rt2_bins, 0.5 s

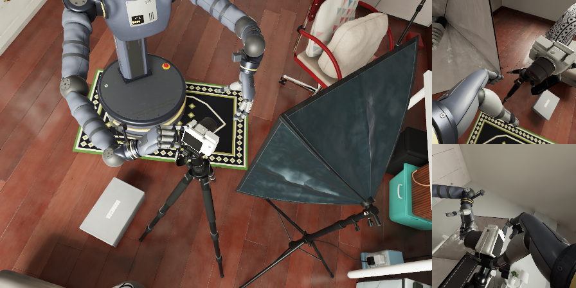R 719 -122 933, 33 91 -25, -1 27 96, 64, tips 15 -8 124, 15 98 126, 7 44 74, -10 40 66, -22 39 59. L 662 97 906, -16 -53 -83, -96 -10 25, 96, tips 15 12 123, 21 -106 124, 4 -106 125, -13 -107 122, -28 -104 102. Camera 1125 -356 1817, -33 32 -89, 48 86 14

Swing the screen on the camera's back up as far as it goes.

0 130 133 126 128 127 129 84 128 128 128 128 128 128 128 128 128 128 128 128 128 128 128 128 128 128 128 128 128 0 128 128 128 128 128 128 128 128 128 128 128 128 128 128 128
